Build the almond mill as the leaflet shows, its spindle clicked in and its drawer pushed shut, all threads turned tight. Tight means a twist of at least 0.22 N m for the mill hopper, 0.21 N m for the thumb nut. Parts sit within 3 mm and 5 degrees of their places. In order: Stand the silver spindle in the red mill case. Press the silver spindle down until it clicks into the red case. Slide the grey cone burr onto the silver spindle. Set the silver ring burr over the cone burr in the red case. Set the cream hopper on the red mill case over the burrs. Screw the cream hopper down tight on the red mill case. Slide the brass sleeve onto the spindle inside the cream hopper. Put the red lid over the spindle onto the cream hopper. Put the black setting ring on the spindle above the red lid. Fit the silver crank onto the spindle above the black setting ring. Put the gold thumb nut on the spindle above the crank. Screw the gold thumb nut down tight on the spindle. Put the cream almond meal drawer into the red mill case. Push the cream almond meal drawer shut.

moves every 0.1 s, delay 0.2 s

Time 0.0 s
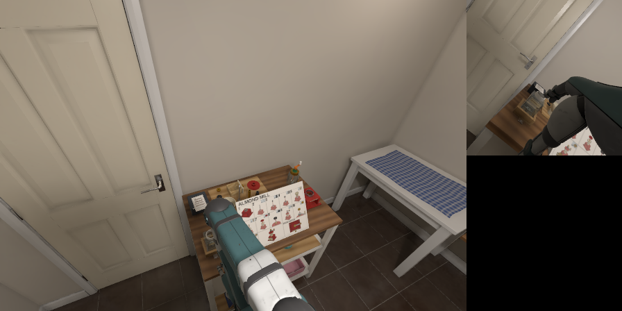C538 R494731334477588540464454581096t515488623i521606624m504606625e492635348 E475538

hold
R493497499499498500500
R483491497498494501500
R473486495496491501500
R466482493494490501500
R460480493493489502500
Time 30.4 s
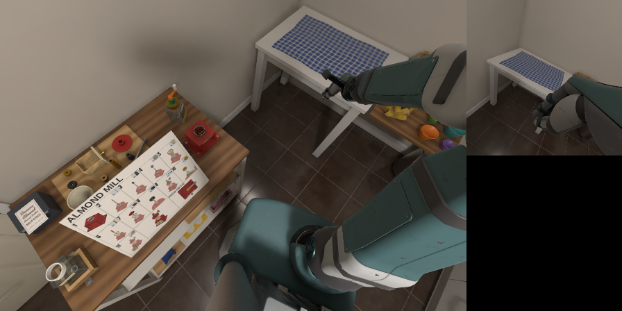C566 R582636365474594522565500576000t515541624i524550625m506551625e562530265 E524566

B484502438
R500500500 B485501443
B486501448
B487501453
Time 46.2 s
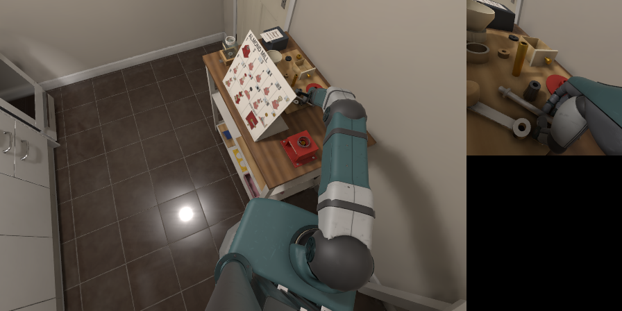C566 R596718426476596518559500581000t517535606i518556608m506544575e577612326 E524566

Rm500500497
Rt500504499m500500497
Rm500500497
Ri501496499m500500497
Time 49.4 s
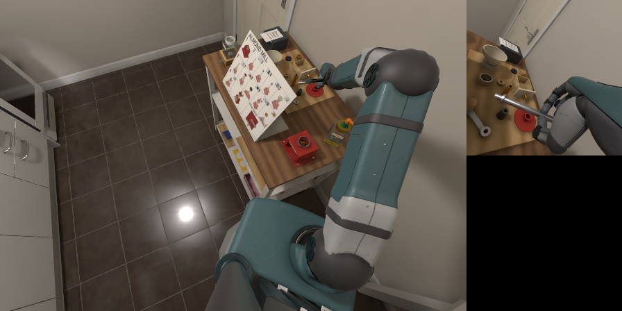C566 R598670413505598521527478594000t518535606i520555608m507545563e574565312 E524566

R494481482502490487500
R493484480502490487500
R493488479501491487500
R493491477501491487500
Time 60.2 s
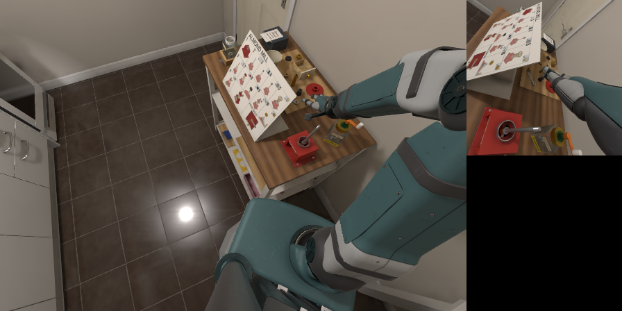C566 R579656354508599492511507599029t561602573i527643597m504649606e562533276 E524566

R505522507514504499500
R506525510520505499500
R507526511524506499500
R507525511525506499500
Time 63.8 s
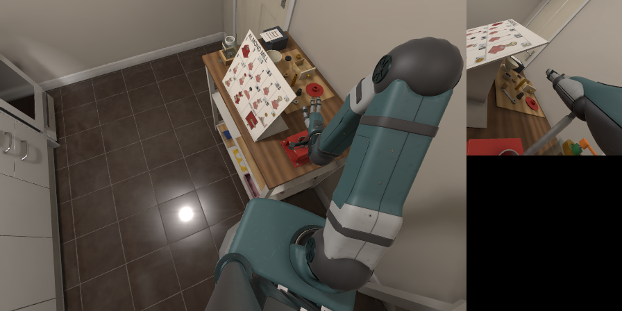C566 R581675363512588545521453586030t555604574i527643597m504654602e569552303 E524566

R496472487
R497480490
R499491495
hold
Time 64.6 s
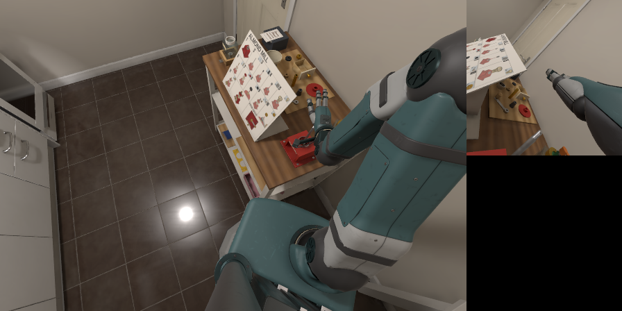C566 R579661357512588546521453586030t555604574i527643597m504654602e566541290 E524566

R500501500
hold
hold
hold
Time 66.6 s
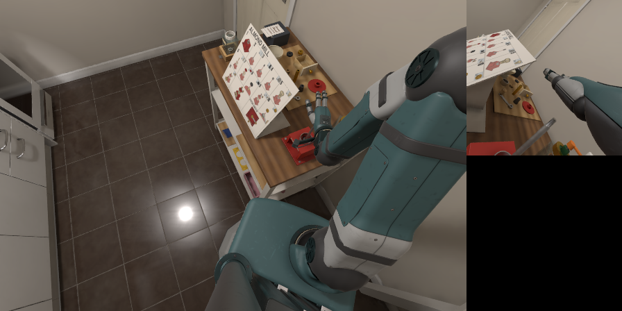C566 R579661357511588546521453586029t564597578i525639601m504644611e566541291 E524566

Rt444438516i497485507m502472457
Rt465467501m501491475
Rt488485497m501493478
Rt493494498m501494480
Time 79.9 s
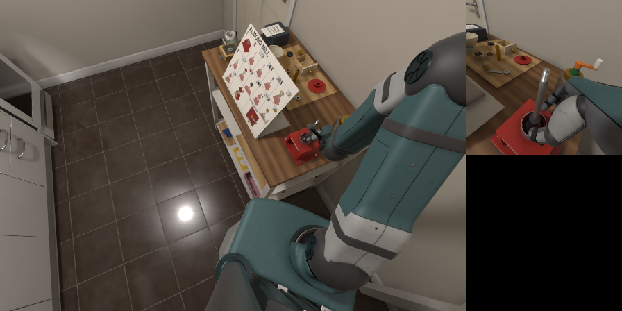C566 R583680350467588534581508558022t515521624i515572626m506544574e573547296 E524566

R508491489
R503497496500501500500
hold
hold
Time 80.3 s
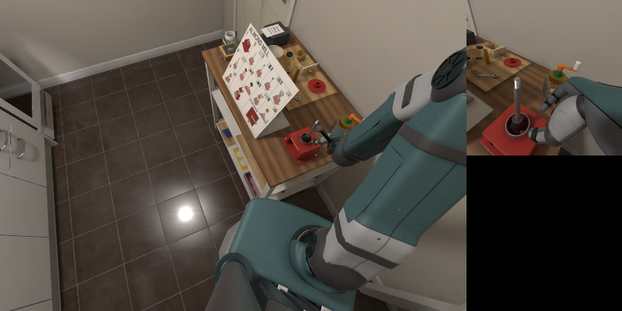C566 R588674344469588536584508553022t515521624i515572626m506544574e574541288 E524566

hold
R502488505499499499500
R504475511499498498500
R506464514499496497500
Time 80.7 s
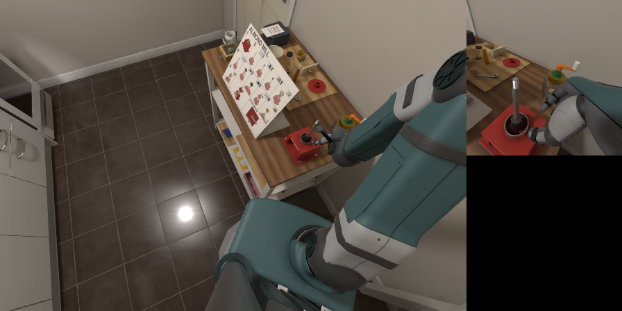C566 R588674344469588536585508553022t515521624i515572626m506544574e574541288 E524566

R507457517498495496500
R507453519498494495500
R507451520498493495500
R507451520498493495500
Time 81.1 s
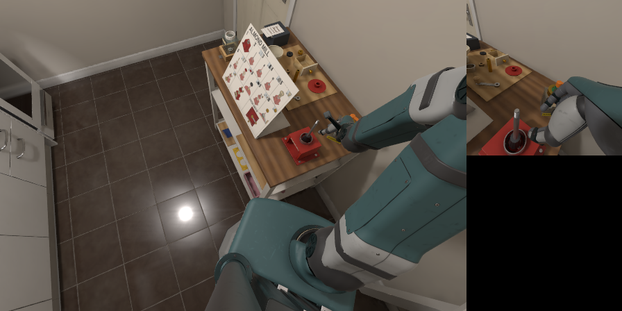C566 R591660350471590533582506557022t515521624i515572626m506544574e568534276 E524566

R507453519498493495500
R506457517498495496500
R505464515499496497500
R503479509
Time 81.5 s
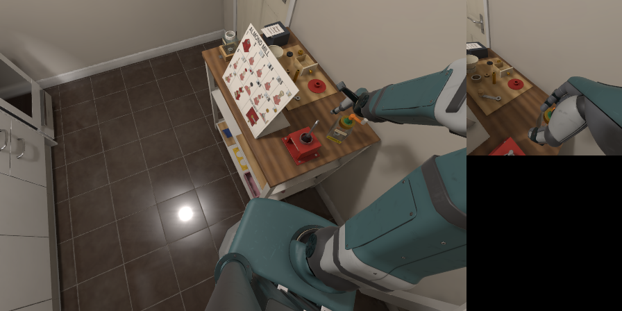C566 R594636359475593526575501566022t515521624i515572626m506544574e562529262 E524566

hold
hold
hold
hold
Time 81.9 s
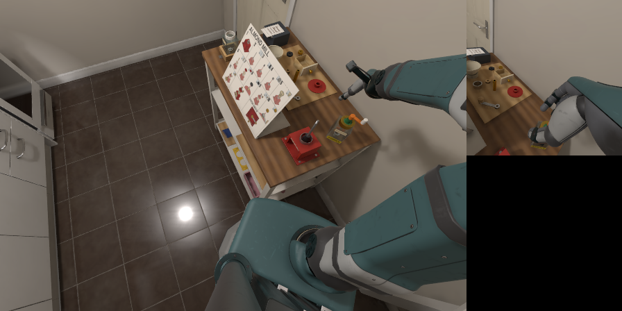C566 R596629362477594525573500568022t515521624i515572626m506544574e562528261 E524566

R488499497500498500500t501495500i500505499
R476498494500495500500t501491500i500509499
R466496492500493500500t500492500
R459496490500491500500
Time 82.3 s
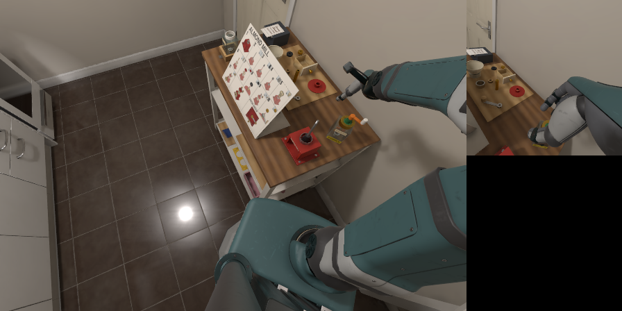C566 R592629361476594525572500570025t515519624i515574625m506544574e561528260 E524566

R454496490500490500500
R450496490500489501500
R450495490500489501500
R451496490500488500500
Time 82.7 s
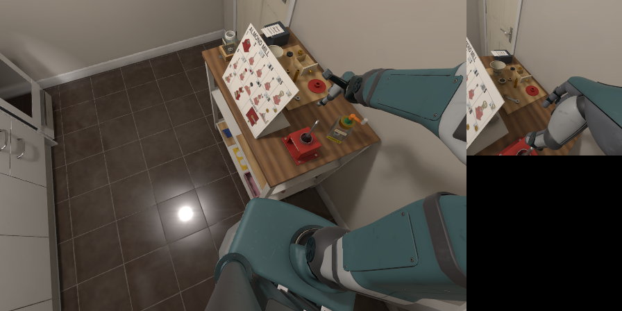C566 R574627356473594521562500579035t515513624i515581625m506544574e557527252 E524566

R455496490499489500500
R461497492499491501500
R476498496500494501500
R490499499
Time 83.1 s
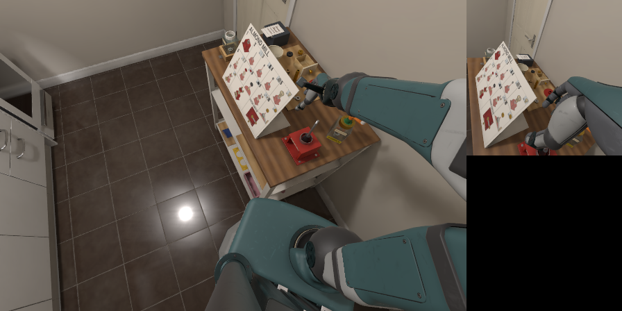C566 R555625352470594516548500588035t515513624i515581625m506544574e555526245 E524566

hold
hold
hold
hold
B499500496
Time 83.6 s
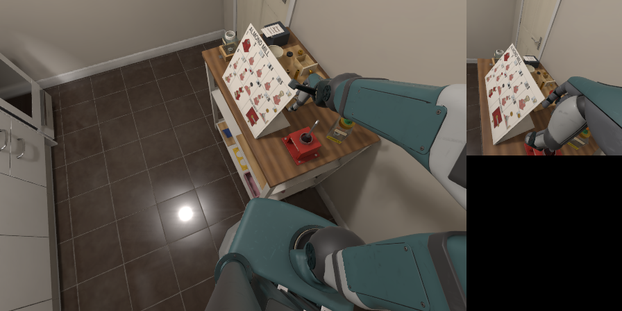C566 R551625351469594515545500589035t515513624i515581625m506544574e554526243 E524566

B495500487
B488500474
B482500464
B477501457
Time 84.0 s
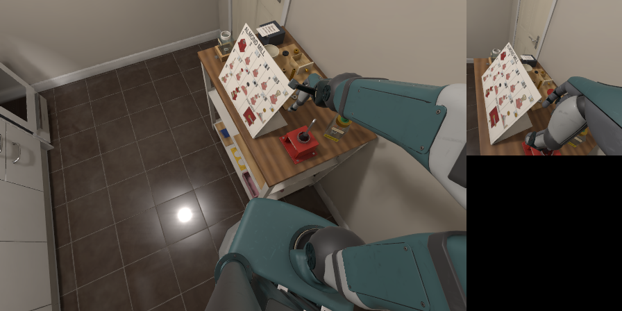C566 R551625351469594515545500589035t515513624i515581625m506544574e554526243 E524566

R501500499500500500500 B474501449
B471501443
B469501439
B468501436
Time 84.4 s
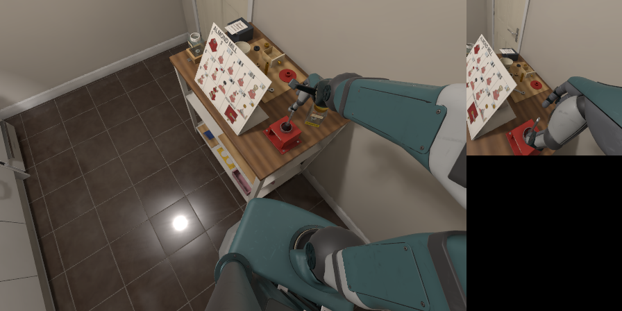C566 R551625351469594515545500589035t515513624i515581625m506544574e554526243 E524566

B469501436
B471501439
B475500445
B479500454
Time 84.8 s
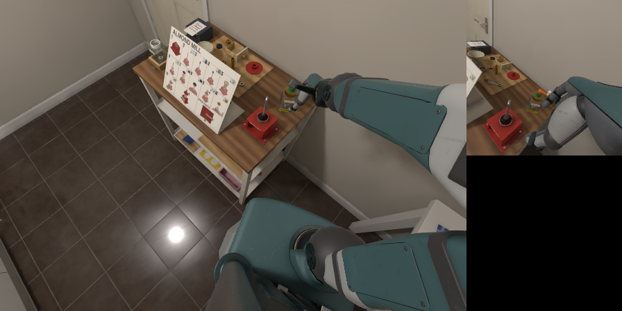C566 R551625351469594515545500589035t515513624i515581625m506544574e555526245 E524566

B483500463
B489500474
R500500501 B495499487
B503499491
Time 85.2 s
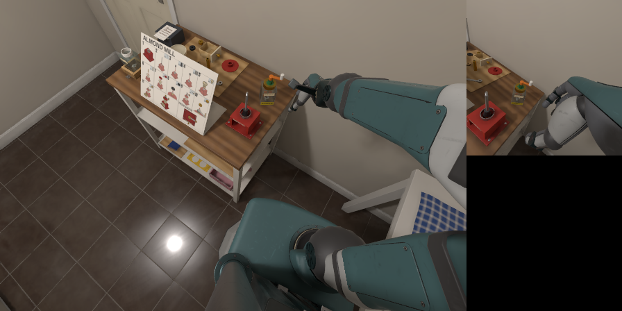C566 R551625351469594515545500589035t515513624i515581625m506544574e555526244 E524566

R500500501 B513499482
B524499466
R502501502 B533498450
B542497439
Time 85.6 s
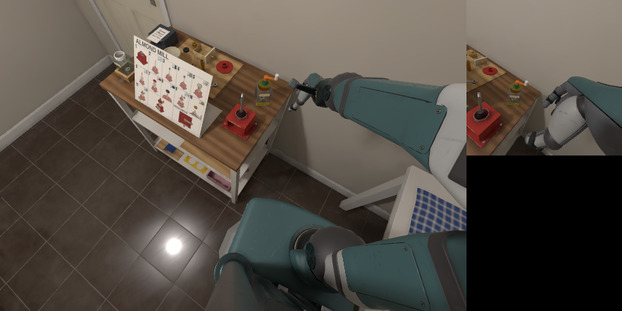C566 R551624351470594516545500589035t515513624i515581625m506544574e554526243 E524566

R501501501 B549496433
B553495429
R502500501 B555495426
B556495428
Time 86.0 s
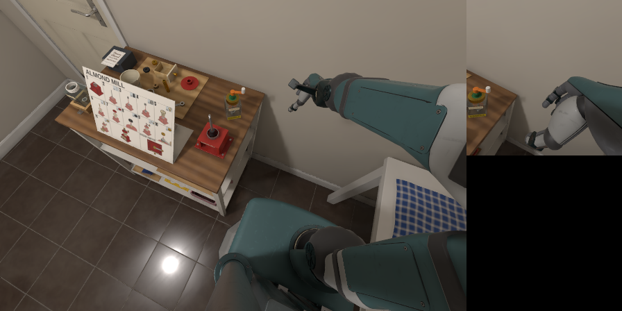C566 R551625351470594515545500589035t515513624i515581625m506544574e555526243 E524566

B554495431
B550496437
R500500499 B543497447
B535497457
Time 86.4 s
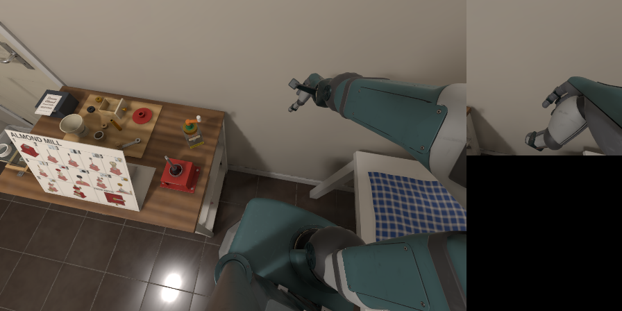C566 R551625351469594515545500589035t515513624i515581625m506544574e554526243 E524566

B525498469
B514498484
R498499498 B505499497
B501499504
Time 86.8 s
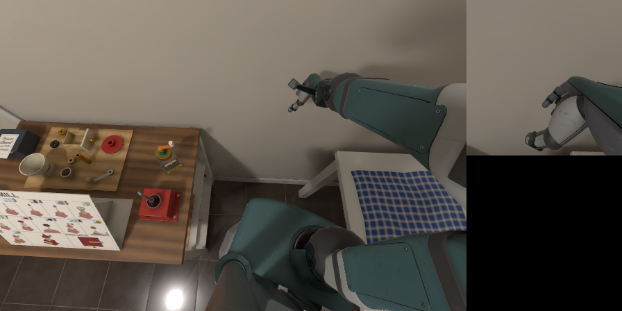C566 R551625351469594515545500589035t515513624i515581625m506544574e554526242 E524566

B501499510
B503499515
B505499523
B506499531
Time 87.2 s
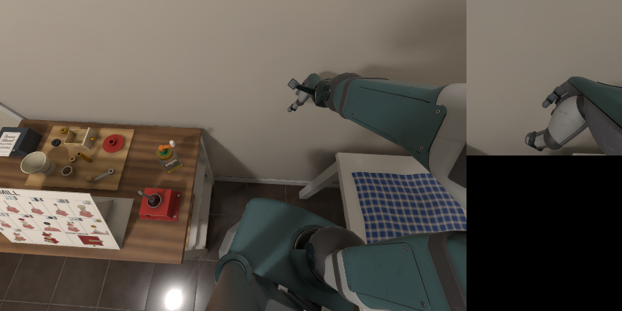C566 R551625351469594515545500589035t515513624i515581625m506544574e554526243 E524566

B507499538
R499500500 B508499543
B509499549
B510499555
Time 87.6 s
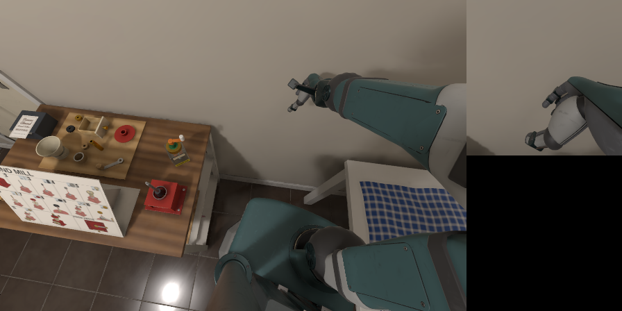C566 R551625351469594515545500589035t515513624i515581625m506544574e555526243 E524566

B511499561
B512499566
B513500572
B514500576
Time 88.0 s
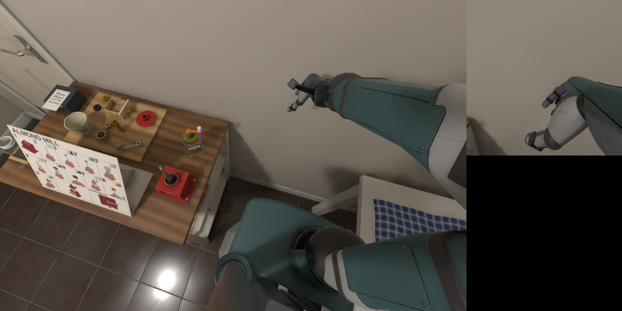C566 R551625351469594515545500589035t515513624i515581625m506544574e554526243 E524566

R499500500 B514500580
B515500583
B516500587
B516500590
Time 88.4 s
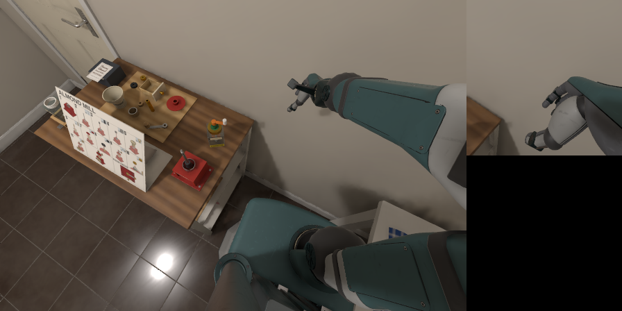C566 R551625351469594515545500589035t515513624i515581625m506544574e554526242 E524566

B516501592
B517501592
B517501592
B517501592
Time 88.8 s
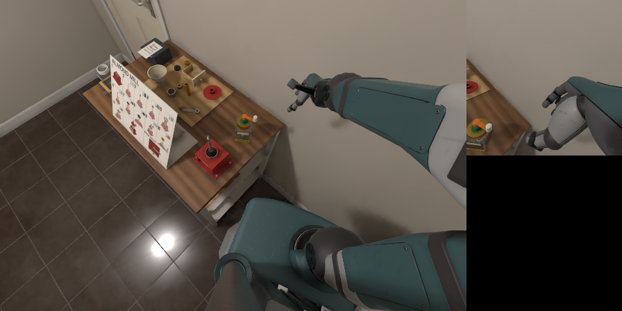C566 R551625351469594515545500589035t515513624i515581625m506544574e555526242 E524566

B517501592
B516501591
B516501589
B516501585
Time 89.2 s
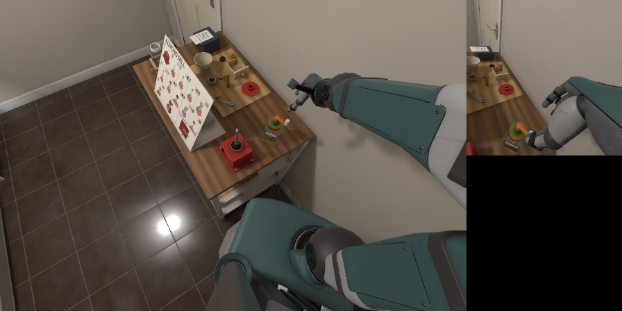C566 R551625351469594515545500589035t515513624i515581625m506544574e554526242 E524566

B516501583
B515501580
B514501576
B513501571
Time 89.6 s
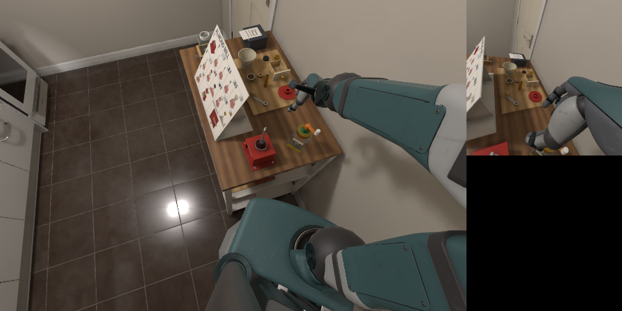C566 R551625351469594515545500589035t515513624i515581625m506544574e554526242 E524566

B512501566
B511501561
B510500555
B510500549
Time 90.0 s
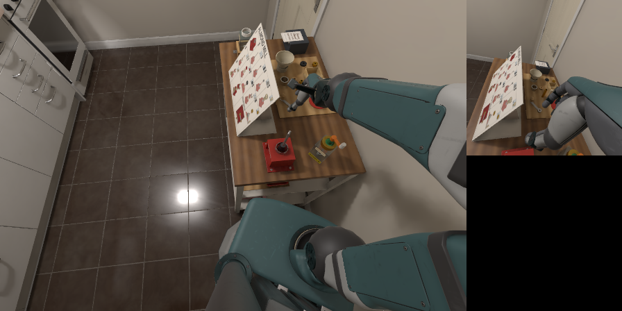C566 R551625351469594515545500589035t515513624i515581625m506544574e554526243 E524566

R501500500 B509500543
R501500500 B507500537
B506500530
B505500523
